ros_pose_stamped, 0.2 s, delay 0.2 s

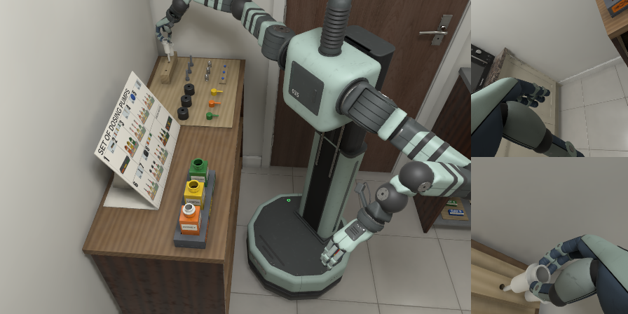R 243 -790 181, -1 0 -100, 50 -87 0, 21, tips 13 23 104, 20 57 106, 5 56 105, -8 35 50. L 341 417 193, 1 0 -100, -100 6 -1, 81, tips 13 10 103, 18 -89 104, 3 -89 105, -11 -90 102. Base. Camera 831 685 1067, -38 -57 -73, -84 55 0
right_pose: {position: {x: 0.2426, y: -0.7898, z: 0.1809}, orientation: {x: -0.966, y: -0.257, z: 0.005, w: 0.001}}
right_gripper: {position: 0.0209}
right_thumb: {thumb_x: 0.0127, thumb_y: 0.0230, thumb_z: 0.1042}
right_index: {index_x: 0.0200, index_y: 0.0569, index_z: 0.1056}
right_middle: {middle_x: 0.0048, middle_y: 0.0561, middle_z: 0.1047}
right_ring: {ring_x: -0.0083, ring_y: 0.0349, ring_z: 0.0501}
left_pose: {position: {x: 0.3405, y: 0.4172, z: 0.1931}, orientation: {x: -0.686, y: 0.728, z: -0.002, w: 0.004}}
left_gripper: {position: 0.0806}
left_thumb: {thumb_x: 0.0126, thumb_y: 0.0103, thumb_z: 0.1033}
left_index: {index_x: 0.0177, index_y: -0.0890, index_z: 0.1043}
left_middle: {middle_x: 0.0033, middle_y: -0.0895, middle_z: 0.1053}
left_ring: {ring_x: -0.0106, ring_y: -0.0901, ring_z: 0.1021}
base: {forward: 0.0000, left: 0.0000, turn_left: 0.000}

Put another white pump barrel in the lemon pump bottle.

right_pose: {position: {x: 0.2431, y: -0.7884, z: 0.1820}, orientation: {x: -0.966, y: -0.257, z: 0.005, w: 0.001}}
right_gripper: {position: 0.0046}
right_thumb: {thumb_x: 0.0126, thumb_y: 0.0333, thumb_z: 0.1022}
right_index: {index_x: 0.0190, index_y: 0.0509, index_z: 0.1036}
right_middle: {middle_x: 0.0048, middle_y: 0.0510, middle_z: 0.1037}
right_ring: {ring_x: -0.0083, ring_y: 0.0349, ring_z: 0.0491}
left_pose: {position: {x: 0.3405, y: 0.4170, z: 0.1932}, orientation: {x: -0.686, y: 0.728, z: -0.002, w: 0.004}}
base: {forward: 0.0001, left: 0.0000, turn_left: 0.000}
